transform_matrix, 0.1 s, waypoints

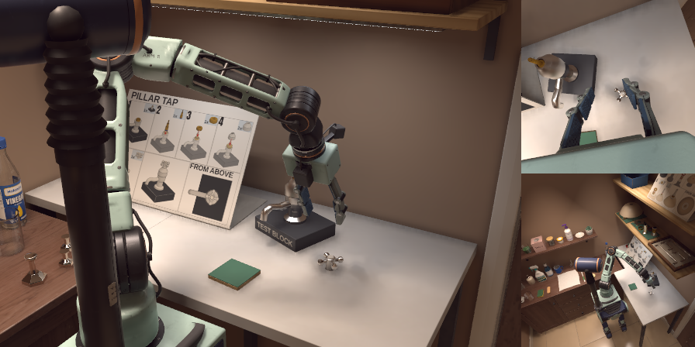R -145 -447 127, -1 -43 -90, -100 4 0, 65. Base. Camera -587 586 689, 46 -80 -39, -86 -50 0
matrix: -0.034 -0.999 -0.011 -0.145 -0.904 0.035 -0.427 -0.447 0.427 -0.004 -0.904 0.127; gripper: 0.065
base: 0.000 0.000 0.000

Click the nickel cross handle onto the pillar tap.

matrix: -0.025 -1.000 -0.012 -0.169 -0.906 0.028 -0.423 -0.429 0.423 0.001 -0.906 0.076
